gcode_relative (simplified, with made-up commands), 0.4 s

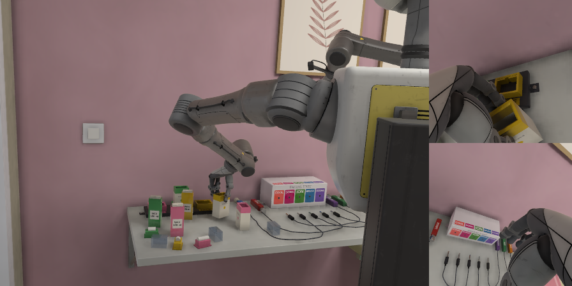R 612 93 455, 0 0 -100, 100 0 0, 104, tips 9 -10 133, 25 112 135, 7 113 135, -11 113 131. L 690 450 93, 0 0 -100, -60 -80 1, 33, tips 14 -24 134, 25 -72 136, 7 -73 135, -11 -44 66. Camera -765 304 563, 98 12 -17, 13 -99 5

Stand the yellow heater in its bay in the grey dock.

T1 G91 G1 X-0.4 Y-0.1 Z0.2
T2 G91 G1 X31.6 Y31.2 Z40.0 A0.0 B0.1 C-13.2 S17.9
T2 M100 (ring) 0.0 -1.6 -4.0
